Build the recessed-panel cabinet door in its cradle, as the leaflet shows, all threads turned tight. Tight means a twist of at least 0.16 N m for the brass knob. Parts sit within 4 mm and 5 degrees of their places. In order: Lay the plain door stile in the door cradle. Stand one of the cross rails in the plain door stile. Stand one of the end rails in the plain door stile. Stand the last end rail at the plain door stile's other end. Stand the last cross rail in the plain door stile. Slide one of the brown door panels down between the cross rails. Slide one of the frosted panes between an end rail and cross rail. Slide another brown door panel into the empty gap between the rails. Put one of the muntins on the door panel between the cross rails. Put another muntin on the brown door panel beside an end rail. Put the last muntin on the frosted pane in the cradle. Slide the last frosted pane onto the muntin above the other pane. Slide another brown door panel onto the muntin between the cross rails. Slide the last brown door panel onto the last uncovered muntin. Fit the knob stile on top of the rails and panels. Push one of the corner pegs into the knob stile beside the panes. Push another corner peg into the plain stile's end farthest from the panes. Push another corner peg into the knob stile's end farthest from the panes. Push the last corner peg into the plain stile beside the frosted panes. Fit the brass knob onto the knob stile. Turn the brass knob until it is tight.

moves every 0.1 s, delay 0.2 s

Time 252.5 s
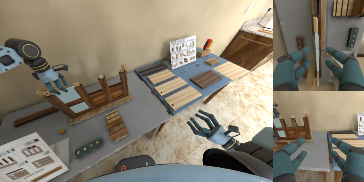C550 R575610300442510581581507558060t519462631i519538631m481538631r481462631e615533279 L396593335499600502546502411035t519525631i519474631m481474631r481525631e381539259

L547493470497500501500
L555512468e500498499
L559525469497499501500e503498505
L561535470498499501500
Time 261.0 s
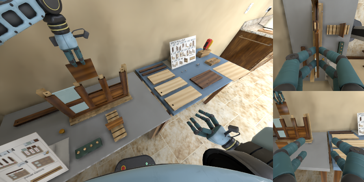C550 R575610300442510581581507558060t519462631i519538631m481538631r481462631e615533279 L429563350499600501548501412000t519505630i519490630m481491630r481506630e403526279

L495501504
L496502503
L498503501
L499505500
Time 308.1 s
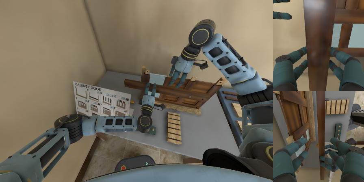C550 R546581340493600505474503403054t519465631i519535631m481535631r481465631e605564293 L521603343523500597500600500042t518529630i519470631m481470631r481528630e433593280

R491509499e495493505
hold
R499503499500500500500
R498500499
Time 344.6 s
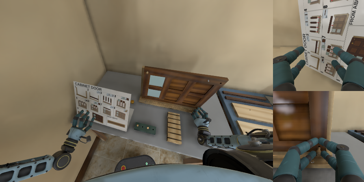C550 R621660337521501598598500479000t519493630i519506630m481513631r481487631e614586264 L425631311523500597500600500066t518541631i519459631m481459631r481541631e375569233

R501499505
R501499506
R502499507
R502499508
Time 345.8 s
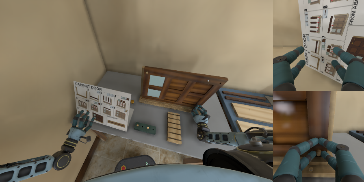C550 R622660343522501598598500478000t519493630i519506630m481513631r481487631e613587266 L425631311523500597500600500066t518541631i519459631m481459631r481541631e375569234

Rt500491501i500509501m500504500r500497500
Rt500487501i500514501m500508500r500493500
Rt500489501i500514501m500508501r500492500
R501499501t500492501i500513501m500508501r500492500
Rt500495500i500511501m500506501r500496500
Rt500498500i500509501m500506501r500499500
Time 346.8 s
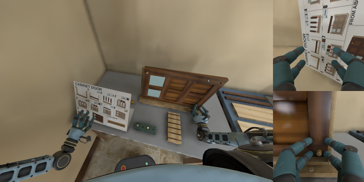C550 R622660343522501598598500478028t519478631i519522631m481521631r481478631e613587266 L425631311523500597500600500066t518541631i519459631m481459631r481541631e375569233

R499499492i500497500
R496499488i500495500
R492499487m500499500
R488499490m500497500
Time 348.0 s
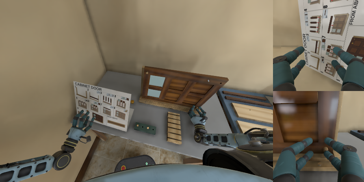C550 R616660340522501598598500478026t519479631i519521631m481521631r481479631e613586265 L425631311523500597500600500066t518541631i519459631m481459631r481541631e375569233

R500499501
R500499498
R499499495m500500501
R498497490
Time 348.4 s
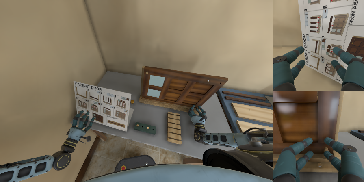C550 R616660342522501598598500478026t519479631i519521631m481521630r481479631e613587266 L425631311523500597500600500066t518541631i519459631m481459631r481541631e375569234

R497495486
R497495488
hold
hold
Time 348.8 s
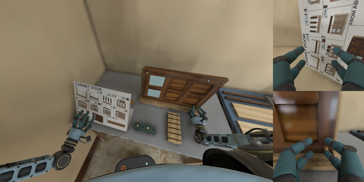C550 R616659339522501598598500478026t519479631i519521631m481521631r481479631e614585264 L425631311523500597500600500066t518541631i519459631m481459631r481541631e375569233

R500499499
hold
hold
R499495496500500501500t500501500i500499500m500499500r500501500
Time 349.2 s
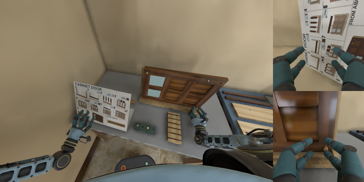C550 R615658337522501598598500478026t519479631i519521631m481521631r481479631e615585264 L425631311523500597500600500066t518541631i519459631m481459631r481541631e375569233

R498490493500501502500
R495486490500504506500
R492486489501508510500
R489488488501514516500
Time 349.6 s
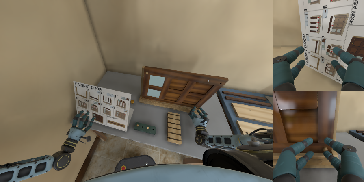C550 R615656336522502597597502478025t519479631i519520631m481520631r481480631e616583264 L425631311523500597500600500066t518541631i519459631m481459631r481541631e375569233

R486491489501518520500
R483494491501522524500
R482498492501523527500
R481500492501525528500
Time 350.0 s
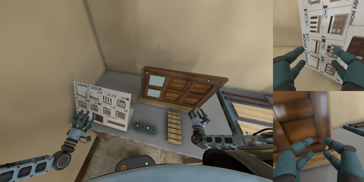C550 R612653332537507593590520462024t519480631i519520631m481520631r481480631e618580263 L425631311523500597500600500066t518541631i519459631m481459631r481541631e375569233

R481500492500525528500
R480500492500525528500
R480499492500525528500
R479499492499526528500
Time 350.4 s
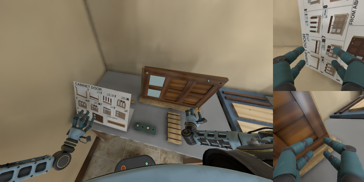C550 R606653330558522578565546439024t519480631i519520631m481520631r481480631e617581264 L425631311523500597500600500066t518541631i519459631m481459631r481541631e375569233

R480498492499526527500
R479498492499526527500
R479497492499526527500
R478497491498526527500
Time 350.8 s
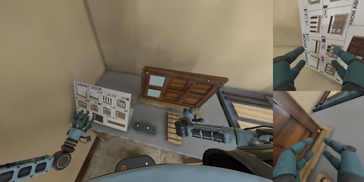C550 R599653327568544559526560425024t519480631i519520631m481520631r481480631e616583265 L425631311523500597500600500066t518541631i519459631m481459631r481541631e375569233

R478497491498526527500e498499507
R477497491497527526500
R476498491497527526500
R475499490496528525500
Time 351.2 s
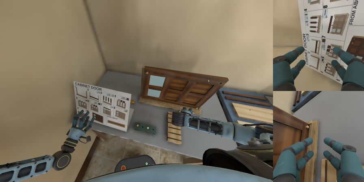C550 R592653323565566537482560422024t519480631i519520631m481520631r481480631e615583267 L425631311523500597500600500066t518541631i519459631m481459631r481541631e375569233

R475501490496529525500
R474501490495530524500
R473502489494530523500
R472501489493530522500
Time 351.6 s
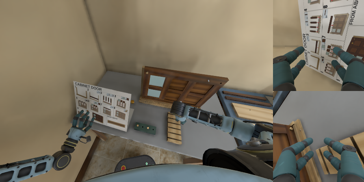C550 R583653320551585514442546433024t519480631i519520631m481520631r481480631e614584268 L425631311523500597500600500066t518541631i519459631m481459631r481541631e375569233

R472501489493530521500
R471499490492531520500
R471499490490531519500
R470498490489531518500
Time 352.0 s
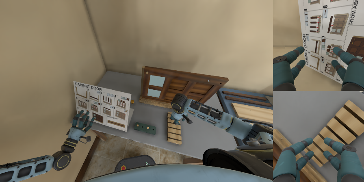C550 R573654316528596492413522457024t519480631i519520631m481520631r481480631e612587268 L425631311523500597500600500066t518541631i519459631m481459631r481541631e375569233

R470497490488531517500
R469496490487531517500
R469495490486531516500
R469495491484531516500
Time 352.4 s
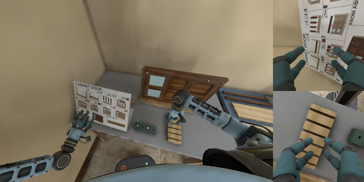C550 R562653312502597474400499491024t519480631i519520631m481520631r481480631e609591268 L425631311523500597500600500066t518541631i519459631m481459631r481541631e375569233

R468494492483531515500
R468494492482530515500
R468494493482529515500
R469494493481529515500
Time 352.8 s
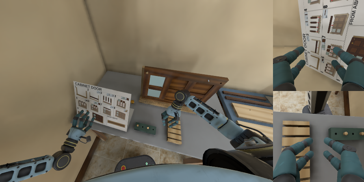C550 R550651309473588461406483529024t519480631i519520631m481520631r481480631e606595266 L425631311523500597500600500066t518541631i519459631m481459631r481541631e375569233

R469493494480529515500
R469493494479528514500
R469494494479528514500
R469494495479527514500
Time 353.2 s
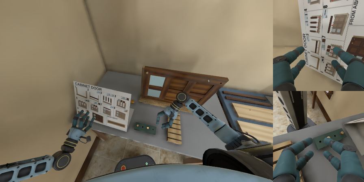C550 R539649307444571457425479563024t519480631i519520631m481520631r481480631e603600262 L425631311523500597500600500066t518541631i519459631m481459631r481541631e375569233

R470495495479527515500
R472498495480524514500
R476503496482521512500
R482509497486516509500
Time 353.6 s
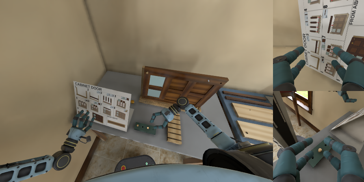C550 R527647305421550463452488587024t519480631i519520631m481520631r481480631e599605256 L425631311523500597500600500066t518541631i519459631m481459631r481541631e375569233

R487513497490511507500
R493513498494507504500
R497512499
R499508499
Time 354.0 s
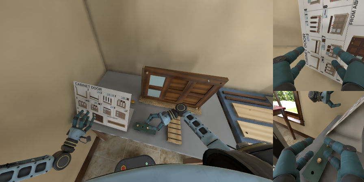C550 R521649305411535472469499595024t519480631i519520631m481520631r481480631e594609251 L425631311523500597500600500066t518541631i519459631m481459631r481541631e375569233

hold
hold
hold
R501503499
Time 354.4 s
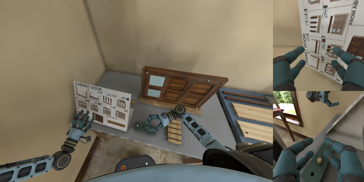C550 R520652305410534473472501596024t519480631i519520631m481520631r481480631e592610250 L425631311523500597500600500066t518541631i519459631m481459631r481541631e375569233

R501506500
R501512500
R501516501
R500517501
R500515500
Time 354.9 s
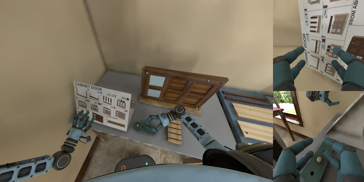C550 R520654305410534473471501596024t519480631i519520631m481520631r481480631e591611250 L425631311523500597500600500066t518541631i519459631m481459631r481541631e375569233

R500512499
R501509499
hold
R501503500
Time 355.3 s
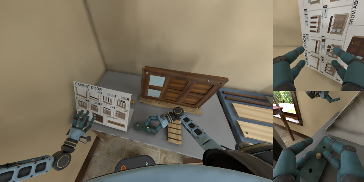C550 R520659305410534473471501596024t519480631i519520631m481520631r481480631e589612252 L425631311523500597500600500066t518541631i519459631m481459631r481541631e375569233

R500502500
hold
R500500499
hold
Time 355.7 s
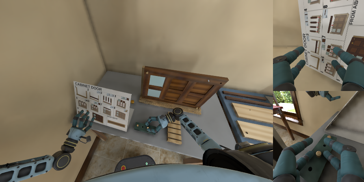C550 R521661305410534473471501596024t519480631i519520631m481520631r481480631e589612252 L425631311523500597500600500066t518541631i519459631m481459631r481541631e375569233

hold
R501499499501500500500t500505500i500495500m500494500r500505500
hold
Rt500505500i500495500m500494500r500505500
Rt500505500i500495500m500494500r500505500
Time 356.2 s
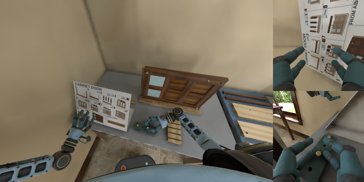C550 R520661305410535473471500596020t519482631i519518631m481518631r481482631e589612252 L425631311523500597500600500066t518541631i519459631m481459631r481541631e375569233

Rt500505500i500495500m500494500r500505500
Rt500505500i500495500m500497500r500505500
Rt500505500i500495500m500500499r500500499
R500500499t500505500i500495500r500500499
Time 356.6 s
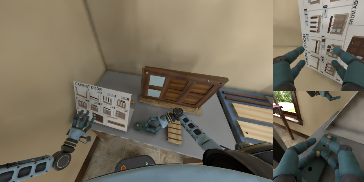C550 R521661305410535473471500596008t519488631i519513631m481513632r481486632e589612252 L425631311523500597500600500066t518541631i519459631m481459631r481541631e375569233

Rt500505500i500495500m500499499
Rt500501499i500498499m500497499r500503499
R500499500t500503498i500495497m500492497r500508497
R500498500t500506496i500490494m500487495r500513495
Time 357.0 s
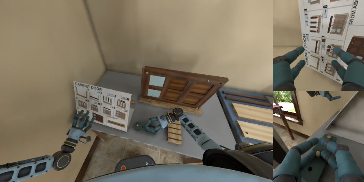C550 R520661305410535473471500596000t519494631i519508632m481514631r481485631e589612252 L425631311523500597500600500066t518541631i519459631m481459631r481541631e375569233

R500495499i500490495m500487495
R501492499t500501499i500498499m500494498r500505498
R501487499i500498499
R501481499
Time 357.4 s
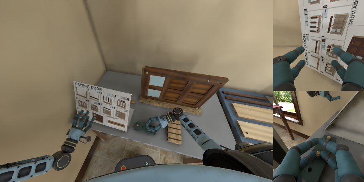C550 R520660305410535473471500596000t519494630i519506630m481512631r481487631e589612252 L425631311523500597500600500066t518541631i519459631m481459631r481541631e375569233

R506475500502500500500i500498499
R513469502505500500500
R524465506510500500500
R536463508515499500500t500502500i500497499
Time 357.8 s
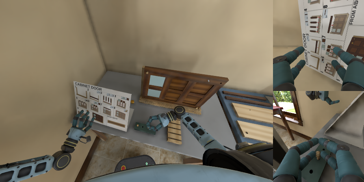C550 R521653305410535474472499596000t519493630i519507630m481512631r481486631e591611250 L425631311523500597500600500066t518541631i519459631m481459631r481541631e375569233

R547462511520499499500
R557464513524498498500
R562465515527498498500
R564465516528498497500
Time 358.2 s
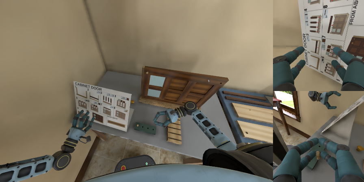C550 R534641309411541480471482594000t519494630i519507630m481512631r481486631e599606247 L425631311523500597500600500066t518541631i519459631m481459631r481541631e375569233

R564465515528499497500
R564465515528499496500
R564464514529499495500
R564463513529500494500
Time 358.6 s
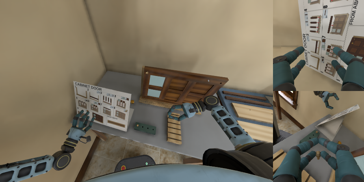C550 R555630315413548494469454583000t519494631i519507630m481512631r481486631e607598243 L425631311523500597500600500066t518541631i519459631m481459631r481541631e375569233

R564463512529500493500
R564463511529501493500
R563462510530501493500
R563461508530502492500
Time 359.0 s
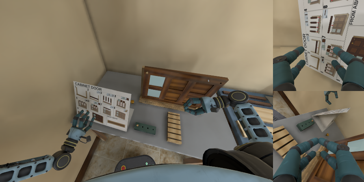C550 R577617320416553511464431563000t519494631i519507630m481512631r481486631e610594239 L425631311523500597500600500066t518541631i519459631m481459631r481541631e375569233

R563461507530503492500
R562461507530504491500
R558464507528504492500
R552469509525504492500
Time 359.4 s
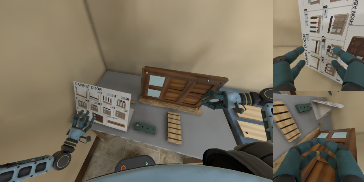C550 R598604324421553531459417538000t519494631i519507630m481512631r481486631e611593238 L425631311523500597500600500066t518541631i519459631m481459631r481541631e375569233

R542477511520503494500
R531486513515503495500
R520493512509502497500
R511498510
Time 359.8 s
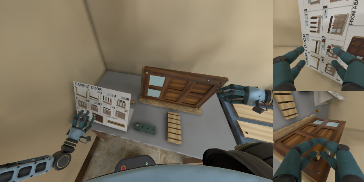C550 R615595328427548548453413516000t519494631i519507630m481512631r481486631e612592242 L425631311523500597500600500066t518541631i519459631m481459631r481541631e375569233

R505500507
hold
hold
hold
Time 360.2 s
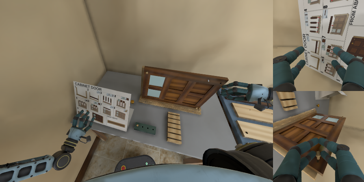C550 R619594331429547552451413511000t519494631i519507630m481512631r481486631e614590245 L425631311523500597500600500066t518541631i519459631m481459631r481541631e375569233

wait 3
R499499498
Re501498497
hold
R499499499
hold
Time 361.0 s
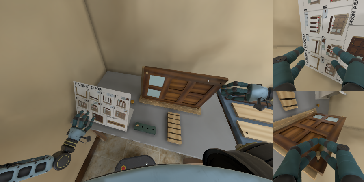C550 R619594331429547552451413512000t519494631i519507630m481512631r481486631e614590245 L425631311523500597500600500066t518541631i519459631m481459631r481541631e375569233

hold
R500500501
R501500504500501500500
R502500506
R503500506
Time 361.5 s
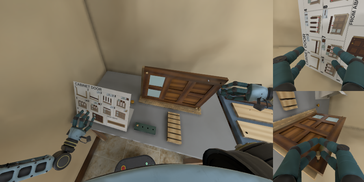C550 R619594332429547552451413512000t519494631i519507630m481512631r481486631e614590245 L425631311523500597500600500066t518541631i519459631m481459631r481541631e375569233

R502499505
R501499504
R501499503
R501499503
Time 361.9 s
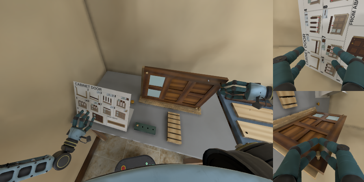C550 R620594334429547552452413512000t519494631i519507630m481512631r481486631e615589246 L425631311523500597500600500066t518541631i519459631m481459631r481541631e375569233

R501499505
R501499506
R502499508
R502499509
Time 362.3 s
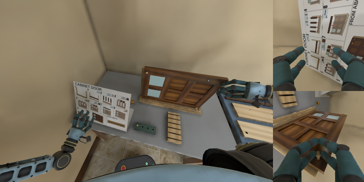C550 R620594336429547552452413512000t519494631i519507630m481512631r481486631e615588248 L425631311523500597500600500066t518541631i519459631m481459631r481541631e375569233

R502499508
R501499507
hold
hold
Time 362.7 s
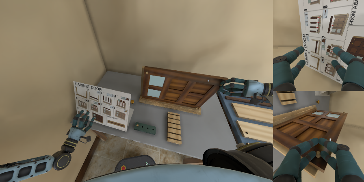C550 R621594339429547552452413512000t519494631i519507630m481512631r481486631e616587250 L425631311523500597500600500066t518541631i519459631m481459631r481541631e375569233

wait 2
Rm500495498
Rt500498500i500501500m500498499r500503499
Rt500491501i500508501m500504500r500497500
Rt500486500i500513501m500508500r500494500
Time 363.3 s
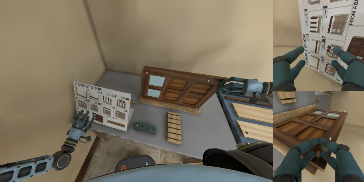C550 R621594340429547553452413512000t519494631i519507630m481512631r481486631e616586251 L425631311523500597500600500066t518541631i519459631m481459631r481541631e375569233

Rt500488500i500512500m500509500r500493500
Ri500508500m500509500
Rm500507500r500496500
Rm500505500r500499500
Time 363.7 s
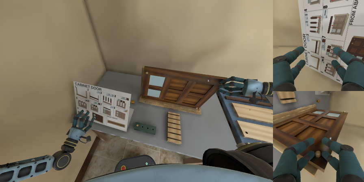C550 R621594340429547553452413512019t519482631i519517631m481517631r481482631e616586251 L425631311523500597500600500066t518541631i519459631m481459631r481541631e375569233

hold
Rm500503501r500499501
R500500498m500502501
R499500495m500501501
R498499491m500499500
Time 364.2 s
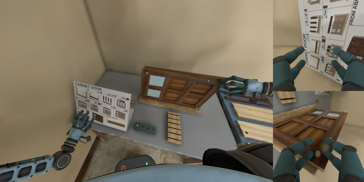C550 R621594340429547553451413512025t519479631i519521631m481523631r481479631e616586251 L425631311523500597500600500066t518541631i519459631m481459631r481541631e375569233

R496498487m500497500
R494496486
R491492489
R490488495
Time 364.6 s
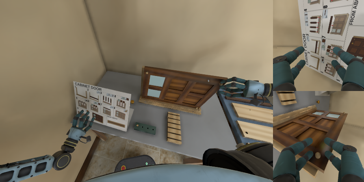C550 R620594337429547553451413512025t519479631i519521631m481523631r481479632e615587249 L425631311523500597500600500066t518541631i519459631m481459631r481541631e375569233

R491489499m500499500
R494491502
R498495503
R500497504
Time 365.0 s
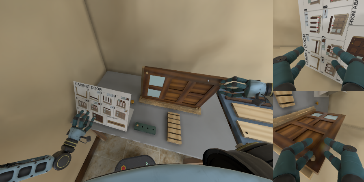C550 R618591336429547553451414512025t519479631i519521631m481521631r481478632e615589247 L425631311523500597500600500066t518541631i519459631m481459631r481541631e375569233

R501498504
R501499503
R500499502
hold
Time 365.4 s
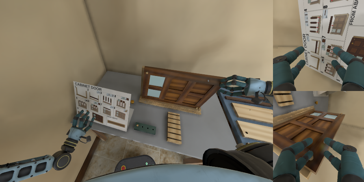C550 R618590337429547552452413512025t519479631i519521631m481521631r481478632e615588249 L425631311523500597500600500066t518541631i519459631m481459631r481541631e375569233

R499499497r500501499
R498499493
R497497488
R496495485
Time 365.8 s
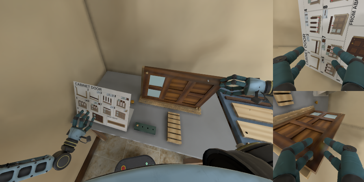C550 R618590338429547553452413512025t519479631i519521631m481521631r481479631e615588249 L425631311523500597500600500066t518541631i519459631m481459631r481541631e375569233

R497495488
hold
hold
hold
